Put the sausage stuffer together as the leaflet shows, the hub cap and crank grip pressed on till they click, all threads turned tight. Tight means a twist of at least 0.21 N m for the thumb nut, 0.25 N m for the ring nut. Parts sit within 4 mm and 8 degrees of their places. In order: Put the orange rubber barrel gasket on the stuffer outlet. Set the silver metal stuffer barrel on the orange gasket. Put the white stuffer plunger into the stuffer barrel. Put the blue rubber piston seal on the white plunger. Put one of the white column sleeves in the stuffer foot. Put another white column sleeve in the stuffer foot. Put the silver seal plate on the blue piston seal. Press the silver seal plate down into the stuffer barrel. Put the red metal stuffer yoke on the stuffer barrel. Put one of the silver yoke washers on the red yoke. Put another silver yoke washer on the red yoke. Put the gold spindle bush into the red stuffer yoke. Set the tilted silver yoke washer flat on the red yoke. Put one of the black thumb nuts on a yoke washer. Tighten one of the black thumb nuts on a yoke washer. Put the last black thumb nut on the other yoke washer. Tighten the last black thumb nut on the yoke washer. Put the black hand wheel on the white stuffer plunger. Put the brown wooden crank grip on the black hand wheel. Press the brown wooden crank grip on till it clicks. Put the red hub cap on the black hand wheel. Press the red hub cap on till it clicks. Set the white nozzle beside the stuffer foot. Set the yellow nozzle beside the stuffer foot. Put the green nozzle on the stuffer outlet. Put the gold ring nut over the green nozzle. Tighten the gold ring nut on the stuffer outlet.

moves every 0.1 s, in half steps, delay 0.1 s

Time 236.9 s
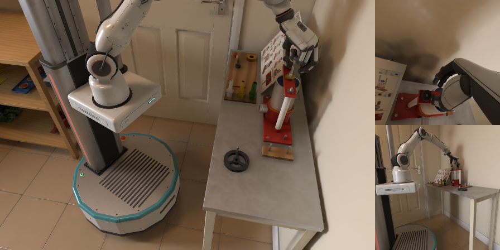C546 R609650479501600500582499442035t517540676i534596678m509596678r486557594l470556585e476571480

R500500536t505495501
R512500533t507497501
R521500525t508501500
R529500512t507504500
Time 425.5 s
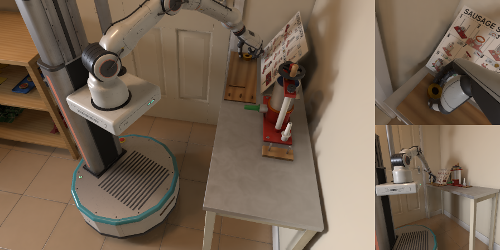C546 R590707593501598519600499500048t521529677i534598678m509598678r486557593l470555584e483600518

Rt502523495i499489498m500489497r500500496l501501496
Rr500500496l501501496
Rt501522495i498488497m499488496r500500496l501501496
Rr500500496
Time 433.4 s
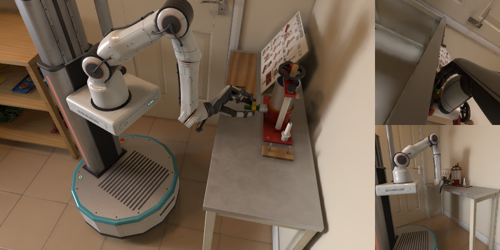C546 R574701472598513484519483597045t521531676i533596678m509597678r486561579l469560572e492590453

hold
hold
hold
hold
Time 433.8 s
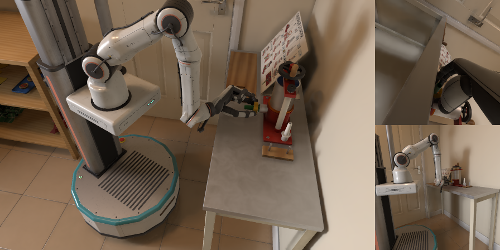C546 R574701472598514484519483597045t521531676i533596678m509597678r486561579l469560572e492590453

R497498498
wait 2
R497498500
hold
R500498500
R506496499500500497500
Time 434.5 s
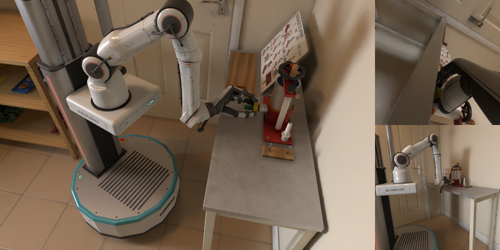C546 R574701472598514484519483597045t521531676i533596678m509597678r486561579l469560572e492591453

R511496499
R510498497
R505498497
R501498496
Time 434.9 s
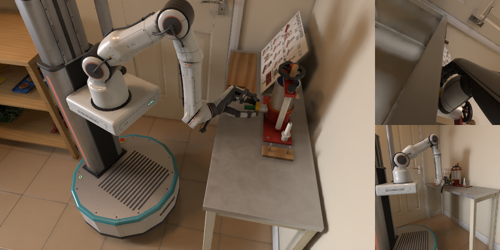C546 R577701472598513484518483597045t521531676i533596678m509597678r486561579l469560572e493591453

R498496496
R497496500
R499494502
hold
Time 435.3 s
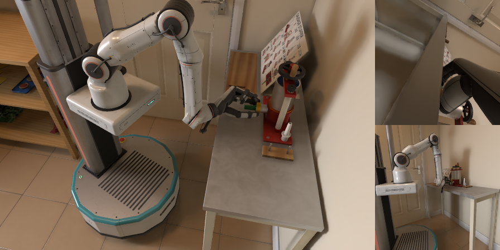C546 R577701472598513484518483597045t521531676i533596678m509597678r486561579l469560572e493591453

R499496502
R498500503
R499500502
R498500499
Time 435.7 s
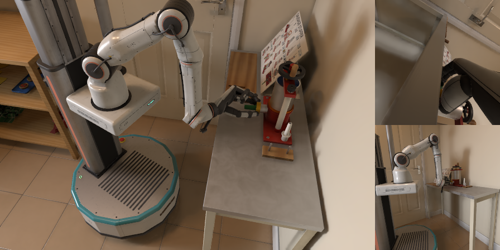C546 R577701472598513483519483597045t521531676i533596678m509597678r486561579l469560572e493591453

hold
R497500498
R498498496
R498496496
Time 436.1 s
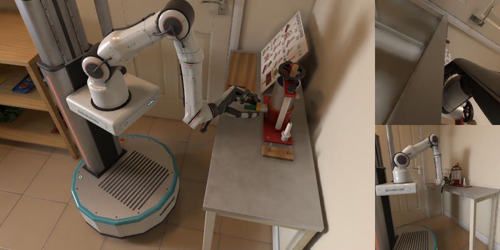C546 R577701472598513484518483597045t521531676i533596678m508597678r486561579l469560572e493592453

Rt503522496i499490498
R498496499
R500496500
R503496500
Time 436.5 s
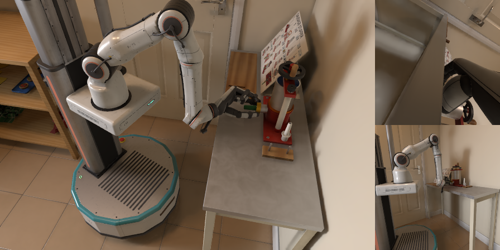C546 R578701472598513484518483597045t522531677i534596678m508598678r486561579l469560572e493592453

R503496500
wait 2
Rt500511498i499495499m500494498
Rt500501500i500500501m500499500
Rt500499500i500501500m500501500
Rt500499500i500502500m500502500
Rt500499500i500502499m500502500
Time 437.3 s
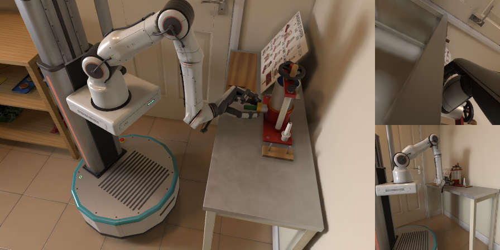C546 R578701472598513484518483597048t523529677i534597678m508599678r486561579l469560572e493591453

Rt500498500i500502500m500503500
Rt499492500i500510500m500509500r500498505l501498504
Rt499493500l500498504
Rt499497500i499507500r500497510l501497508
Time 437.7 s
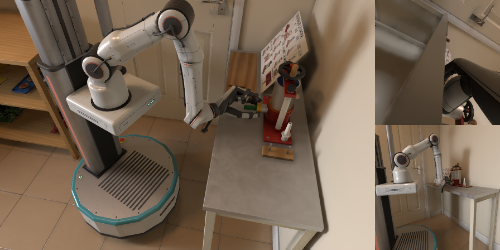C546 R578701472598513484518483597061t522524677i534605678m509606678r486560582l469558575e493591453

Rt500501500l500499505
Rt500502500r500500505l500500504
Rr500500503l500500502
Rr500500503l501500502
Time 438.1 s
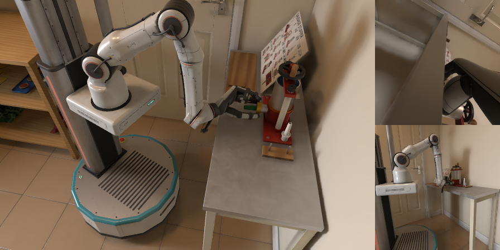C546 R578701472598513484518483597064t522524677i533609678m509609678r486558591l469557581e493591453

Rl501500502
Rl501500502
Rl500499501
Rr500499501l500499501
R497498490
R500494474
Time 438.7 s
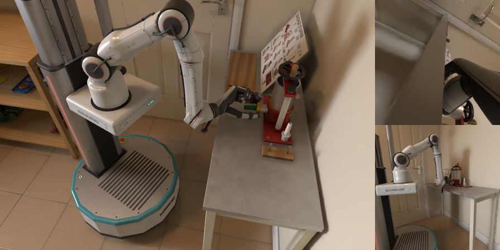C546 R578701471598513484519483597064t522524677i533609678m509609678r486557594l469555584e493592452

R500482467
R499466476
R496458476
R492462468i499493499
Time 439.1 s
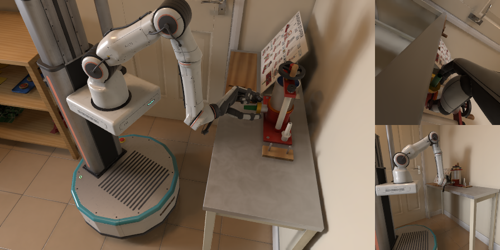C546 R578695466598513484518483597067t522524677i534615679m509609678r486557594l469555584e489587449

R493468479i499491499
R501470511i500490499
R508486545i500492499
R511510567i500499500
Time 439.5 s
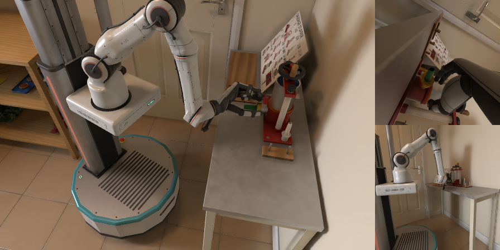C546 R579690467598513484518483597063t522524677i533606677m509609678r486557594l469555584e486583451

R507532556i500503501
R501538524
R497538500
R497540500i500501500
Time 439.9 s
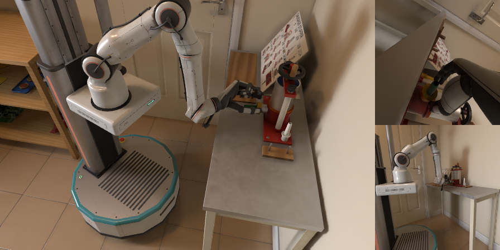C546 R580698474598512483519483597067t518520677i533608678m509609678r486557594l469555584e492589456

R496528489t504505500
R490502461t504507500
R487480449t503506499
R491464463t500501500
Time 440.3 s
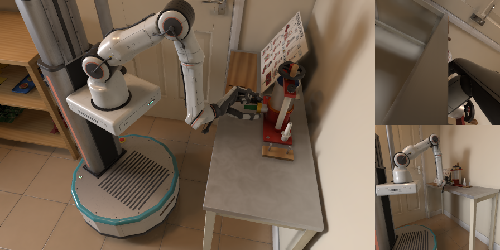C546 R579700468598513484518483597064t522526677i534612679m509609678r486557594l469555584e492591450

R494458472t499498500
R494460469i499493499
R495466481i499491499
R501470511i500490499
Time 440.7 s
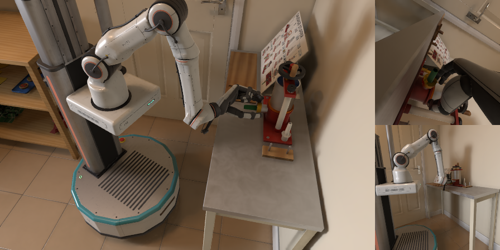C546 R578692463598513484518483597065t522524677i533611678m509609678r486557594l469555584e486584448

R508486545i500494499
R511512567i501500500
R507532556i500503501
R501538524
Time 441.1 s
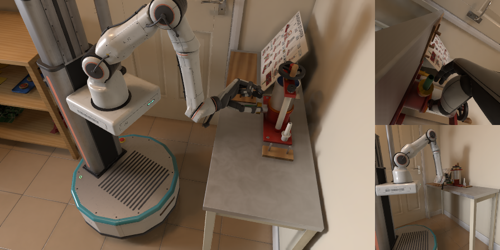C546 R580694474598513483519483597064t521523677i534607678m509609678r486557594l469555584e489585456

R497538500
R496540499t504503500
R496528489t505505500
R491504460t505507500
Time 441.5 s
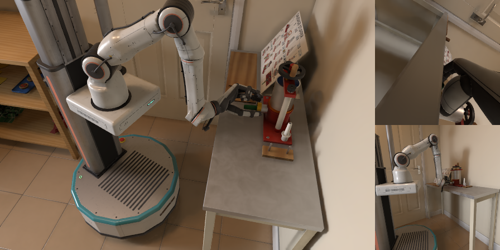C546 R580701473598512483519483597067t520521677i533609678m509609678r486557594l469555584e494592454

R490480449t503506500
R491464463t500501500
R493458474t499499500
R492462468i499494499
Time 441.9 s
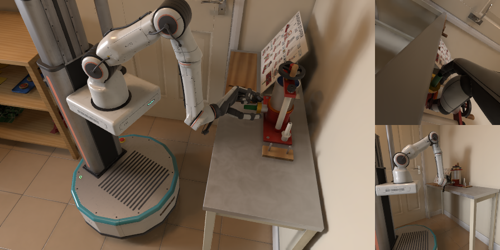C546 R578695466598513484518483597066t523525677i534615679m509609678r486557594l469555584e489587449

R495466481i499492499
R501470511t499499500i500490499
R507486546i500493499
R511512567i501500500
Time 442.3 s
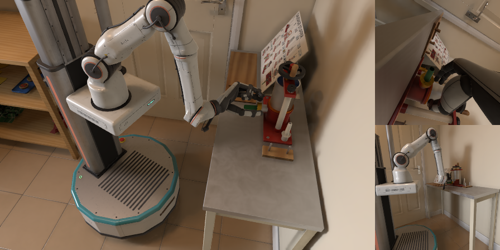C546 R579690468598513484518483597062t521524677i533606678m508609678r486557594l469555584e486582451

R507532556i500503501
R501538521
R497538500i500502500
R497540500t504503500
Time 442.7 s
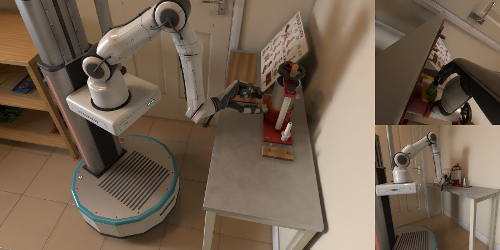C546 R580698474598512483519483597068t518520677i533609678m509609678r486557594l469555584e492589456

R496528489
R491504460t505507500
R490480449t503506500
R491464463t500501500
